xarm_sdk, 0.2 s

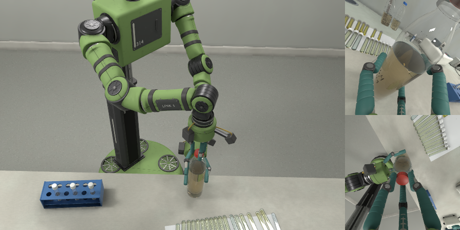R 605 -204 1130, 0 0 -100, 80 -61 1, 30. L 608 -225 1002, 62 -77 -17, -30 -43 85, 80. Camera 1019 -745 1962, -50 50 -70, 70 72 2
right.set_servo_cartesian([604.9, -204.3, 1129.7, 179.7, 0.0, 52.7])
right.set_gripper_position(254)
left.set_servo_cartesian([608.2, -225.1, 1002.3, 101.2, -29.6, 33.0])
left.set_gripper_position(663)

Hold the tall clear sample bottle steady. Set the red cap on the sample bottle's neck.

right.set_servo_cartesian([605.5, -203.5, 1127.9, 180.2, 0.0, 59.7])
right.set_gripper_position(338)
left.set_servo_cartesian([608.4, -225.8, 999.4, 101.5, -29.5, 32.9])
left.set_gripper_position(625)
